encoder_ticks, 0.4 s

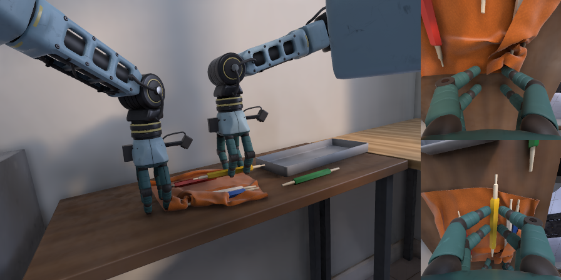R joints 86 13 -103 91 -95 76 94, 423 15 45, 0 0 -100, -97 24 0, 10, tips 19 -7 131, 19 19 131, -19 18 131, -19 -8 130. L joints 95 45 -120 104 -94 64 -130, 452 205 16, 1 3 -100, -99 16 0, 34, tips 18 25 131, 19 -25 131, -19 -25 131, -19 25 131. Torso joints 643. Base. Camera -17 326 216, 85 -49 -18, -51 -85 -11
3022,2192,871,3088,970,2912,3114,10,19,-7,131,19,19,131,-19,18,131,-19,-8,130,3128,2562,681,3226,974,2781,566,34,18,25,131,19,-25,131,-19,-25,131,-19,25,131,643,0,0,2048

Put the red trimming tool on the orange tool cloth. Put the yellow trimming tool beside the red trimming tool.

2999,2060,888,2870,996,2923,2983,0,19,1,127,19,5,126,-19,5,126,-19,3,125,3125,2559,679,3223,971,2779,568,35,19,26,131,19,-26,131,-19,-25,131,-19,25,131,643,0,0,2048
